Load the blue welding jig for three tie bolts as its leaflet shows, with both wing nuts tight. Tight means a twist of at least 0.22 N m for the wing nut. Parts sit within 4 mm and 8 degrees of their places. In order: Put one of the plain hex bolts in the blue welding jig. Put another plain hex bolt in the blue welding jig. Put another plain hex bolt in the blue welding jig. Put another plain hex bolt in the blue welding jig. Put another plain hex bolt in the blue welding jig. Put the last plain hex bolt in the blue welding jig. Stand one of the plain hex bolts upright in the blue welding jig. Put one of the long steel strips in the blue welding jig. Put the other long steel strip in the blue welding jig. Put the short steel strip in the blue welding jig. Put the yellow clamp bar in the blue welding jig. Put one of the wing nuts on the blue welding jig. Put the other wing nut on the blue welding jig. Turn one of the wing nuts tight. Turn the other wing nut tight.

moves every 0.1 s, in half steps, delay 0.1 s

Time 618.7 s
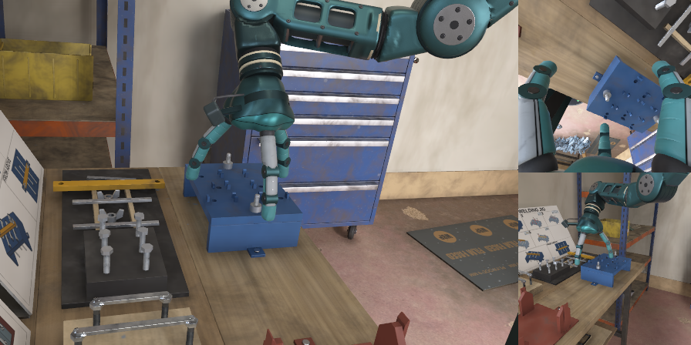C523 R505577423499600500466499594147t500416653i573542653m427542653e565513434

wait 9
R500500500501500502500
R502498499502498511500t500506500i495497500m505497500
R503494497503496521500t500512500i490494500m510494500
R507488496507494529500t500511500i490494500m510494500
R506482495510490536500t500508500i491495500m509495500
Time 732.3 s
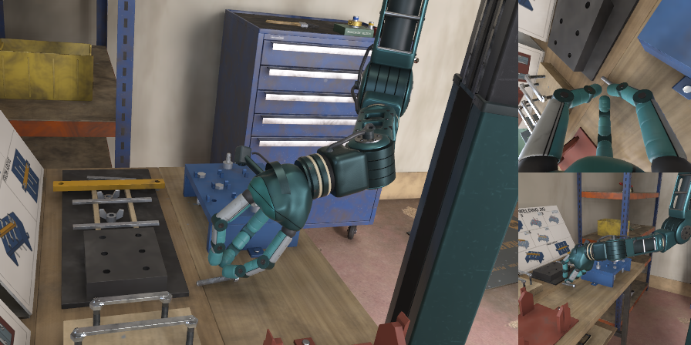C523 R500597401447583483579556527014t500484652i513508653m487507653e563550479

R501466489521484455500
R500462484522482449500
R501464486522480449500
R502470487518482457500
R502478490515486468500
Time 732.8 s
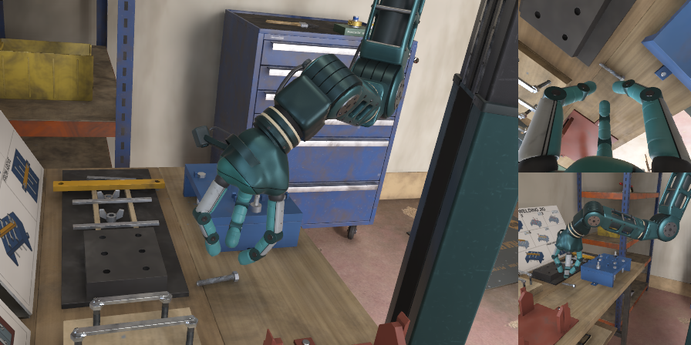C523 R502588398489599495588512547029t500477652i520511653m480512653e555547469

R502488496508492482500
hold
R501498502
hold
Ri501500500
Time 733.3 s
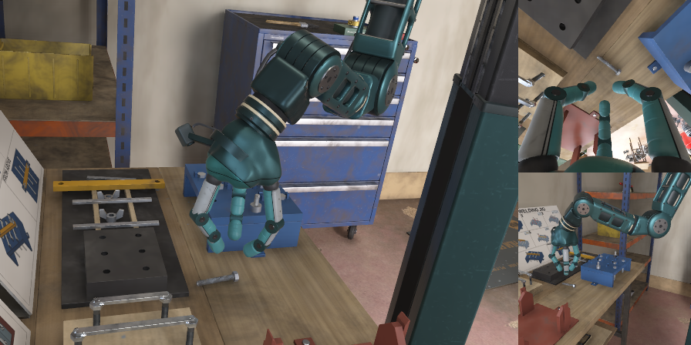C523 R502586398500600500586500551030t500477652i520511653m480512653e550544462

Rt500491503i508505502m492504502
Rt500475505i525514505m475514505
Rt500456503i541524502m459523502
R500500500t500453497i543525497m457525497
Ri530517495m470517495
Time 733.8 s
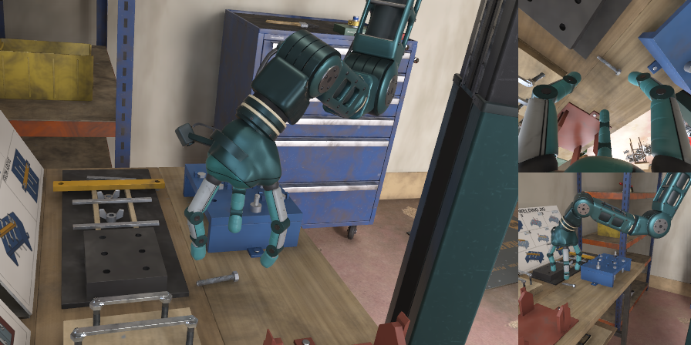C523 R502586398500600500586500551101t500441658i551529658m449529658e550544462

Rt500482496
Rt500491498i505503498m495503498
hold
hold
R498504504500496500500t500508501i498499500m502499500
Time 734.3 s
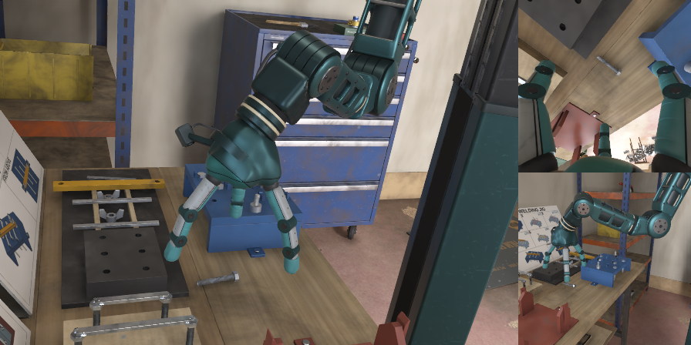C523 R502586398500600500586500551147t500414652i573542653m427542653e550544462

R497510505500492500500t500515501i493496500m507496500
R495514507500490500500t500512500i490494500m510494500
R495514507500490500500t500508499i491495499m509495499
R495514507500490500500t500505499i491495499m509495499
R497514508500488500500t500505500i490494500m509495500
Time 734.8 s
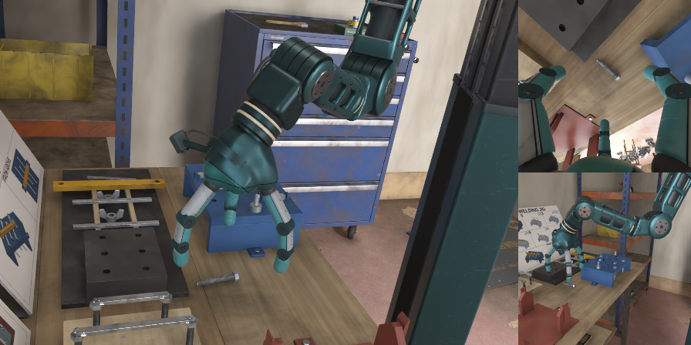C523 R501589399500600500582500558124t500430653i561535653m439535653e550545464

R495514510500488500500t500505500i489494500m511494500
R495514510500490500500t500506500i489494500m511494500
R495514507500490500500t500508500i490494500m510494500
R495514507500488500500t500508500i489494500m510494500
R495514507500488500500t500508500i490494497m510494497
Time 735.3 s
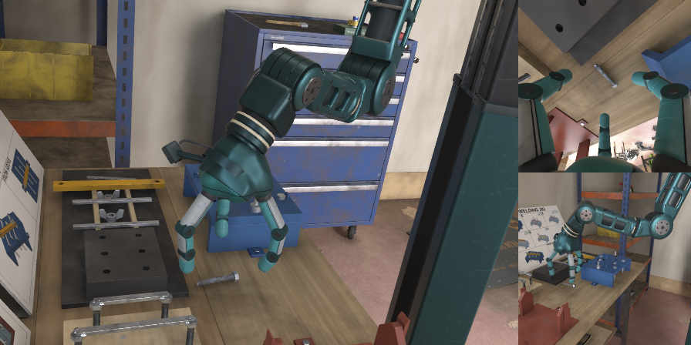C523 R500593401500600500575500566094t500440653i545526652m454526652e550545467

R495512507500492500500t500508500i490494492m510494493
R498506504500496500500t500509500i490494488m510494489
R501502502500498500500t500510499i489494487m511494487
Rt500512493i490494492m510494491
R500500500t500512489i491495496m509495495
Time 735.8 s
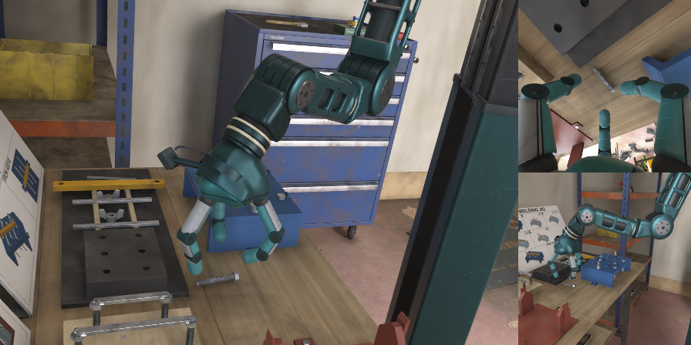C523 R499595402500600500571500570057t500454652i528516638m472516639e550546468

Rt500512487m507496499
Rt500511491i496498500
Rt500509495i498499500
Rt500507498
Rt500505499
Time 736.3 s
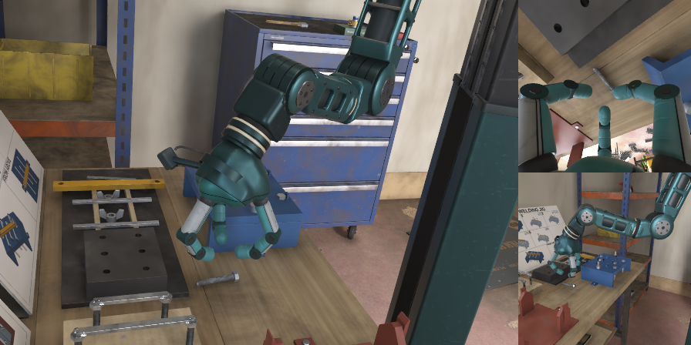C523 R499595402500600500571500570032t500473637i520512637m480512637e550546468

Rt500494502i498499499m502499499
Rt500502500i499500500m500500499
Rm499500500
hold
hold
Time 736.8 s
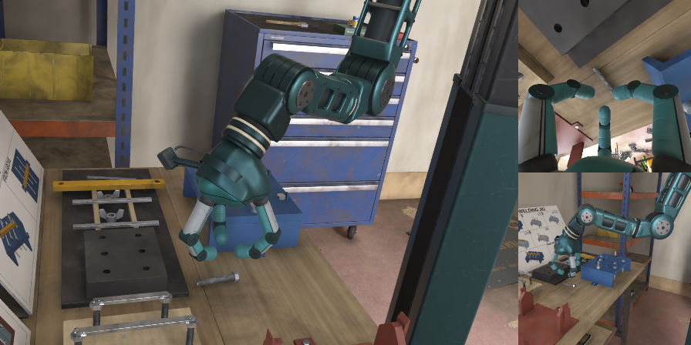C523 R499595402500600500571500570029t500476637i519511636m480511636e550546468

R500512500
R501526502
R501538502
R500546500
R500542500
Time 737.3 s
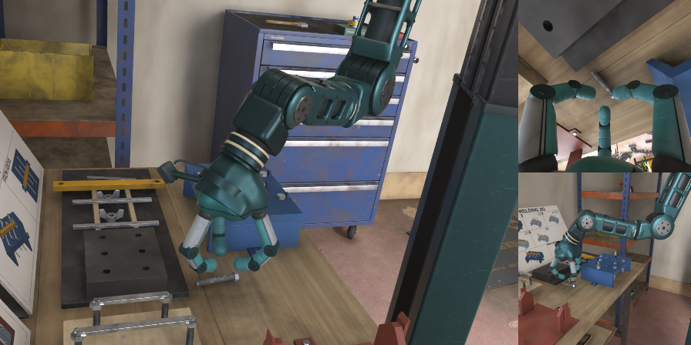C523 R500601402500600500571500570029t500477636i519511636m480512636e550546468

R500532500
R500524500
R500518500
R500510500
hold
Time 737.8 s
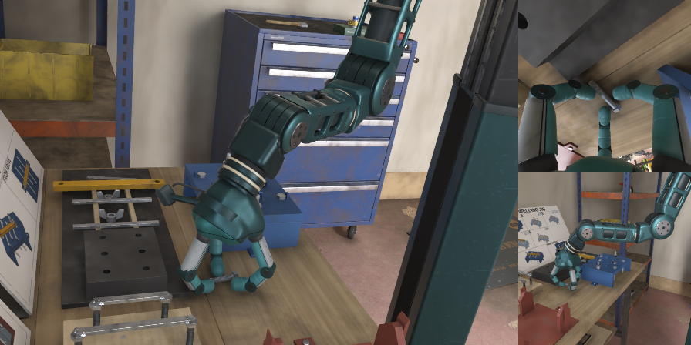C523 R499608402500600500571500570028t500477636i519511636m480512636e550546468

Ri501500500
Rt500502500i498499500m502499500
Rt500504500i496498500m504498500
Rt500504500
Rt500504500i496498500m504498500
Rt500503501i496498501m504498501
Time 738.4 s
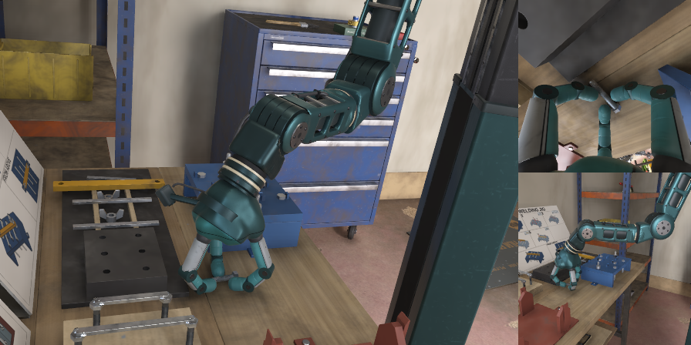C523 R499608402500600500571500570021t500481636i516509636m483510636e550546468

Rt500503501i496498501m504498501
Rt500503501i496498501m504498501
Rt500504500i496498500m504498500
Rt500505500i501500500m504497500
Rt500505500m500500499
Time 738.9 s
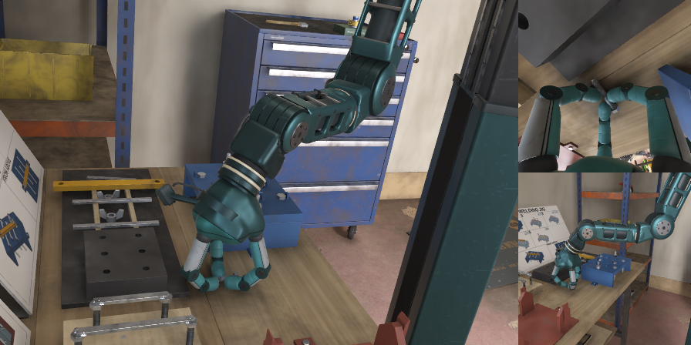C523 R499608402500600500571500570010t500486637i512507637m489507637e550546468

Rt500505500m499500500
Rt500505500
Rt500505500
Rt500501500
Rt500500498i497498498m503498498
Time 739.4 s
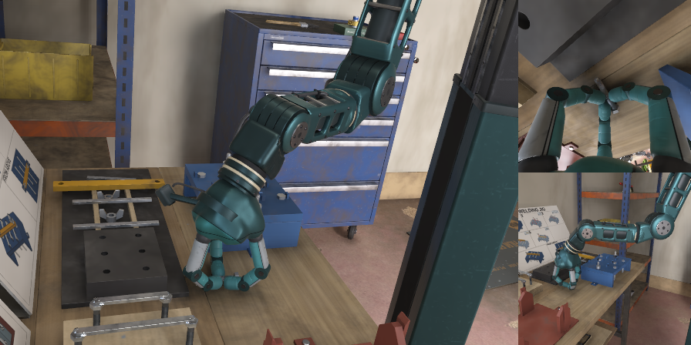C523 R499608402500600500571500570007t500493637i514508637m489507636e550546468

hold
R500502503
R500496500500504500500t500501500m501500500
R500488500500508500500
R500478500500512500500
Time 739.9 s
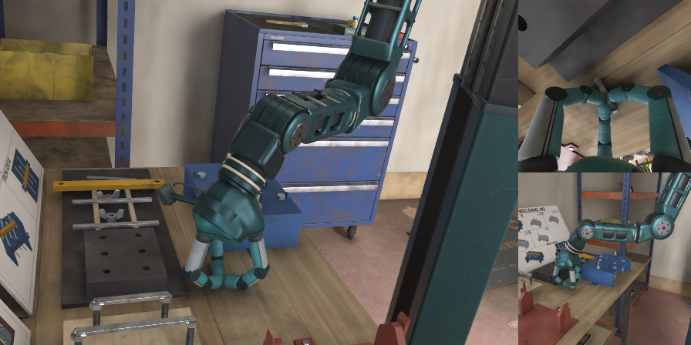C523 R499608402500600500573500569006t500492636i513508636m490505635e550546468

R500472500500518500500
R500462500500524500500
R500456500500528500500
R500462500500524500500
R500474500500516500500
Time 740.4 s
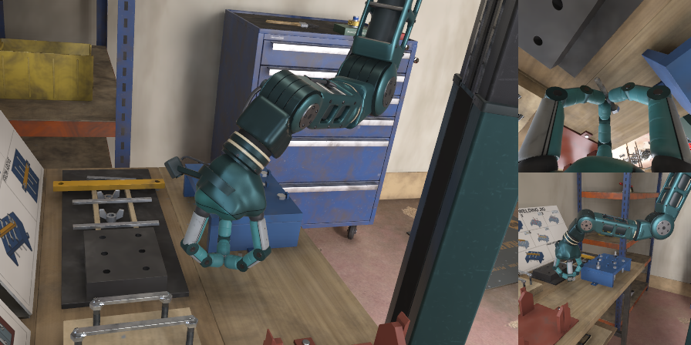C523 R499598402500600499585501553006t500492636i513508636m490506636e551546467

R500486500502508499500
hold
R500500500
hold
R500498500500502500500
R500488500500504500500
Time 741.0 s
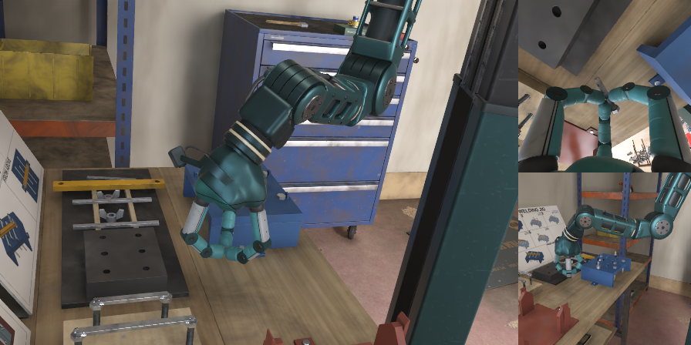C523 R499596402500600500588500548006t500492636i513508636m490506636e550545466

R500476500500508500500
R500462500500516500500
R501450504500522500500
R501452520500526500500
R500462537500530500500
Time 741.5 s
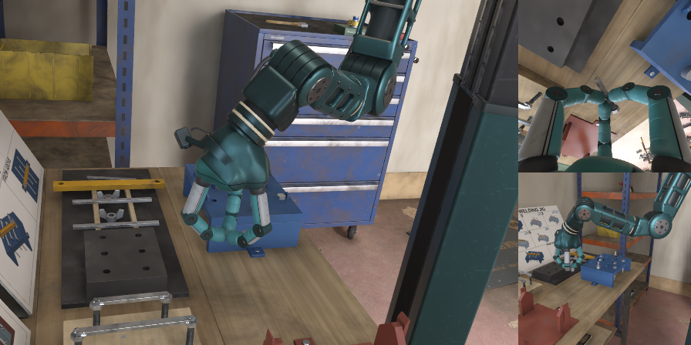C523 R500588403500600500593500538006t500492636i513508636m490506636e550545464

R499478554502530499500
R500492564502528499500
R500498567503526500500
R500502564501526502500
R500514548500520500500
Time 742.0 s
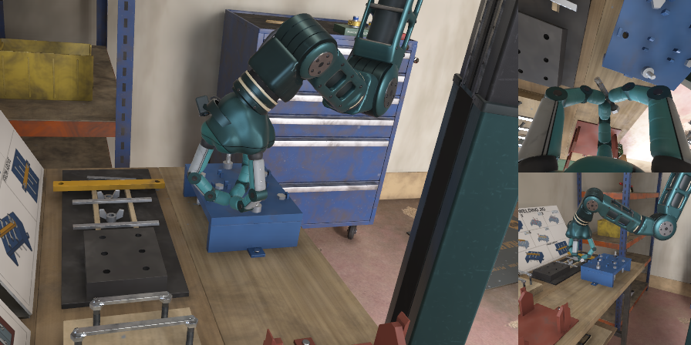C523 R500583417500600500599500512006t500492636i513508636m490506636e552547470

R501524531502512499500
R500532516
R501536504
R499528498
R499518498
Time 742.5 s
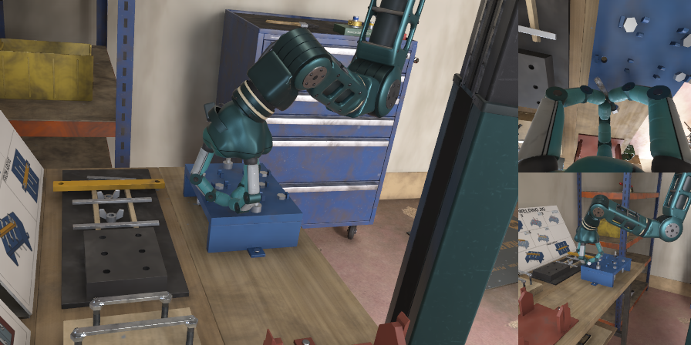C523 R500589425500600500600500501006t500492636i513508636m490506636e555548476

R500512500i497497498m501500499
R500510500i498498499m501500500
R500506500i499499500
Rt500499500i501500500m499500500
Rt500498500i501501500m498501500
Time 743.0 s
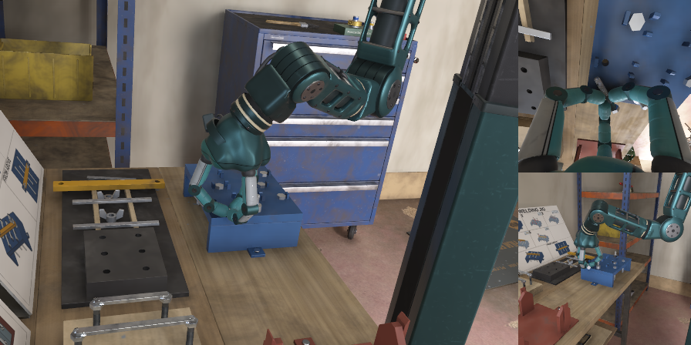C523 R500593424500600500600500502006t500492636i513508636m491505636e556549476

Rt500497500i502501500
Rt500497500i503502500m497502500
Rt500493500i506503500m495503500
Rt500490500i509505500m493504500
Rt500491500i506504500
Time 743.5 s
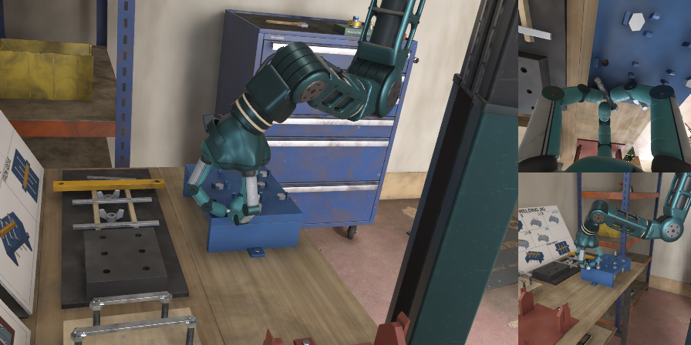C523 R500593424500600500600500502015t500487636i517510636m487507636e556549476

Rm496502501
hold
hold
hold
R499494498
R499486498
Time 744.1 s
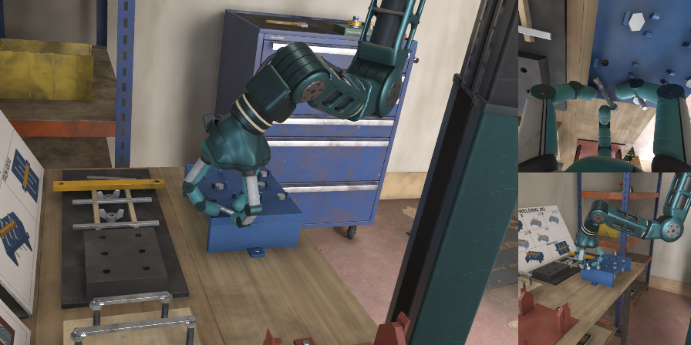C523 R500593424500600500600500502029t500478636i523513636m481511636e556549476

R499472498i499499500
R500462497498502501500i498499500
R506456495500510500500i497498500
R512454492500518500500i497498500
R519456489500526500500
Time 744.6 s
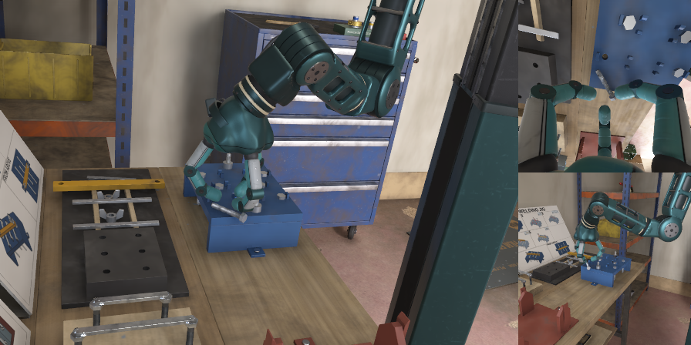C523 R500585424500600500600500498028t500478636i521512636m481511636e554548474

R525462486500532500500
R524470485502530499500
R518478487502524499500
R509488495
R503496500500504500500
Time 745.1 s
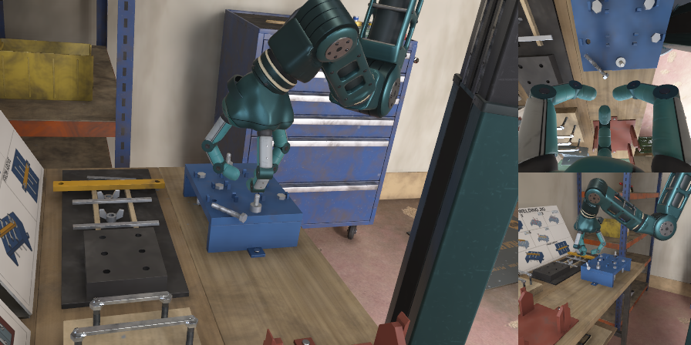C523 R506575420499600500596500473027t500478636i519511636m481511636e553546467

hold
R500500500
Rt500500501i500500501
Rt500493507i506504507m494504507
Rt500477515i523513516m477513516
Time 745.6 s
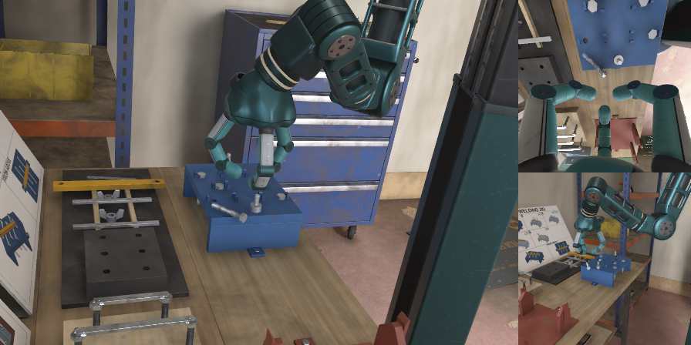C523 R506575420499600500596501472028t500478637i519511637m481511637e552546467

Rt500455516i538522516m462522516
Rt500450509i544525508m456526508
Rt500464501i529517501m470517501
Rt500482498i517510498m483510498
Rt500494498m493504498
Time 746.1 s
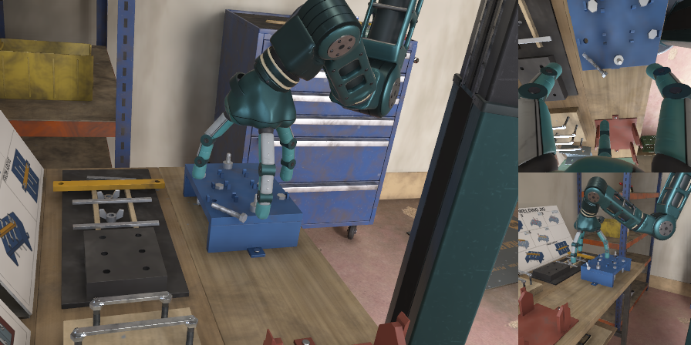C523 R506575420499600500596500472142t500419654i568539654m432539654e552546467

Rt500497499
Rt500499499
Rt500506500i498499500m502499500
R501498502494506502500t500514500i493496500m507496500
R501494502487512503500i490494500m510494500
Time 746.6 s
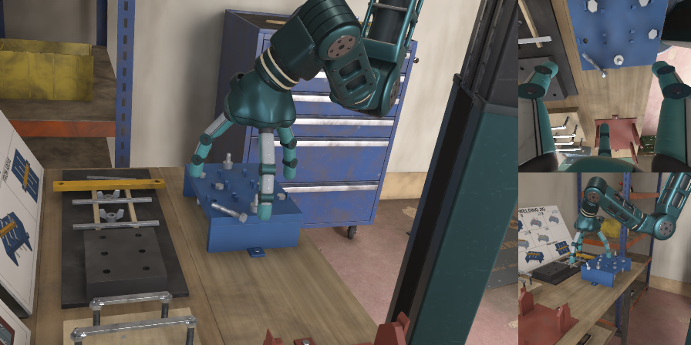C523 R506575420499600499596501471146t500420653i571541653m429541653e552546467

R503490503480518507500t500508500i491495500m510494500
R504488502471524509500t500505500i491495500m510494500
R505484503464532510500t500504500i491495500m510494500
R505480503460538511500t500504500i491495500m510494500
R505480503457540511500t500506500i491495500m510494500
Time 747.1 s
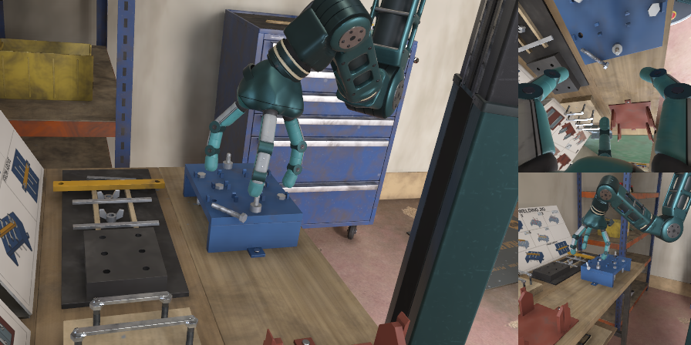C523 R506571420488596475587498450113t500433653i556532653m445532653e556548474

R507480502457542508500t500507500i491495500m510494500
R507486502457542506500t500508500i491495500m510494500
R507494502459544504500t500508500i490494500m510494500
R508500501460546503500t500508500i490494500m510494500
R507502499460546503500t500508500i490494500m511494500
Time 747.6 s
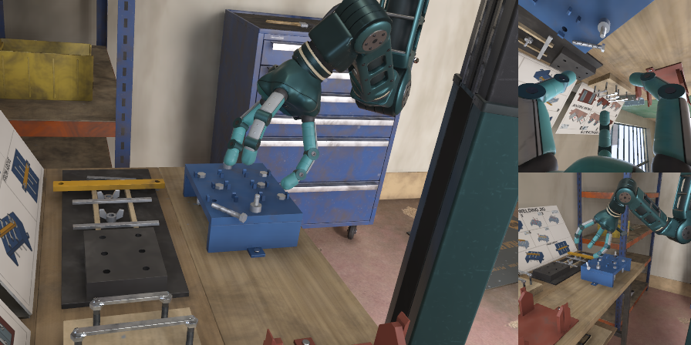C523 R508567420466579449562478424083t500445653i542524653m460523653e564550486

R507504499460546503500t500509500i489494500m511494500
R507504499460546503500t500512500i489494500m511494500
R509502498457544503500t500512500i489493500m511494500
R509502498457544503500t500513500i488493500m511494500
R509502498457544503500t500513499i489494499m505497499
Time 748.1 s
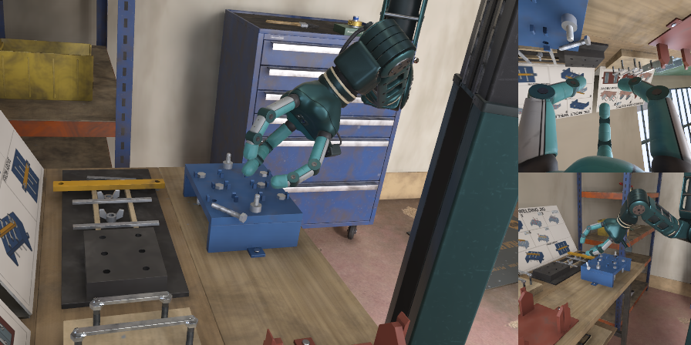C523 R509567419440556443529449419047t500461653i526515653m477514653e567550495

R509502498457546503500t500513499i494496499m505497499
R507502496457546503500t500512500i497498500
R507502496459544504500t500501499i495497498m506497498
R507502496460544503500t500501500i499499500m501500500
R506502498459544501500i499500500
